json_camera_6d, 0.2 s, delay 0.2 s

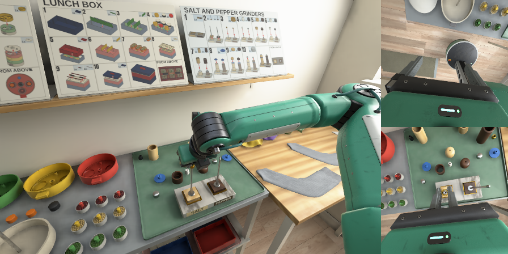R 5 120 524, -18 52 83, 93 -19 32, 16. L -460 185 140, 0 87 50, 93 -19 32, 110. Base. Head -22 30. Camera 567, 0 -86 -50
{"right": {"position": [0.005, 0.120, 0.524], "rotation": [-0.330, -0.831, 0.448, 0.926, -0.193, 0.325], "gripper": 0.016}, "left": {"position": [-0.460, 0.185, 0.140], "rotation": [-0.374, -0.463, 0.803, 0.927, -0.188, 0.324], "gripper": 0.110}, "base": [0.000, 0.000, 0.000], "head": [-0.382, 0.524]}

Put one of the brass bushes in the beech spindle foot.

{"right": {"position": [0.004, 0.180, 0.558], "rotation": [-0.330, -0.831, 0.447, 0.926, -0.193, 0.325], "gripper": 0.000}, "left": {"position": [-0.460, 0.185, 0.140], "rotation": [-0.374, -0.463, 0.803, 0.927, -0.187, 0.324], "gripper": 0.110}, "base": [0.000, 0.000, 0.000], "head": [-0.382, 0.525]}
